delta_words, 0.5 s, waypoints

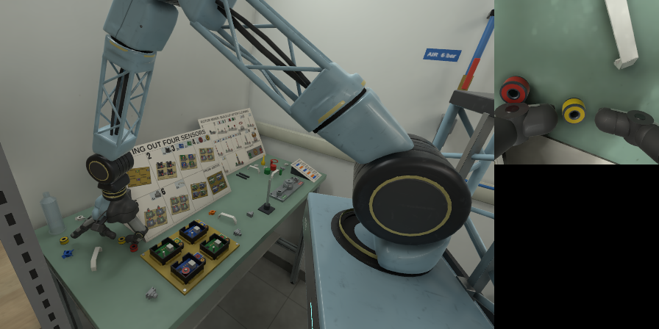R -352 571 586, -9 99 8, -99 -10 12, 32, tips 0 -29 157, 30 125 157, 0 26 160, -30 125 157. Base. Camera 584, 3 43 90, 100 -8 0

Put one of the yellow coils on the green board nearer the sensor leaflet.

R right 0 close 16t500507500i500500500m500491500 B500500500
